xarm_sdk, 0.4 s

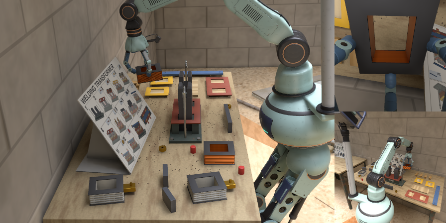R 554 -162 186, -10 -2 -100, 47 88 -6, 79, tips 0 -58 147, 49 33 147, -23 14 143. Base. Camera 608 1551 802, -8 -90 -43, -99 11 -4
arm.set_servo_cartesian([553.8, -162.3, 186.0, -176.4, -4.4, 151.6])
arm.set_gripper_position(475)
arm.move_thumb(0.0, -58.1, 146.6)
arm.move_index(48.7, 32.6, 147.0)
arm.move_middle(-22.6, 14.0, 142.8)
base.move(0.0, 0.0, 0.0)

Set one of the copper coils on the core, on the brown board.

arm.set_servo_cartesian([491.3, -117.3, 255.1, -174.2, -6.8, 147.5])
arm.set_gripper_position(388)
arm.move_thumb(0.0, -25.9, 141.8)
arm.move_index(17.7, -5.4, 135.0)
arm.move_middle(-9.6, 10.0, 137.8)
base.move(-0.2, -0.2, 0.0)
